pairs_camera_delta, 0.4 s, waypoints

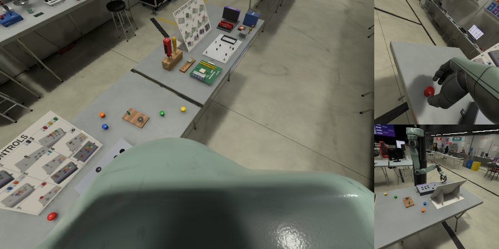R -465 526 578, 0 46 89, -100 4 -2, 44, tips 20 25 149, 31 88 150, 8 87 150, -13 48 79. Base. Camera 1616, 0 -46 -89

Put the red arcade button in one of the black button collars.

position x=+0 y=+14 z=+24 rotation rx=-0.1 ry=-0.1 rz=+0.1 grip=-15 thumb thumb_x=+0 thumb_y=+8 thumb_z=+0 index index_x=+0 index_y=-9 index_z=+0 middle middle_x=+0 middle_y=-8 middle_z=+0 ring ring_x=+0 ring_y=+0 ring_z=+0
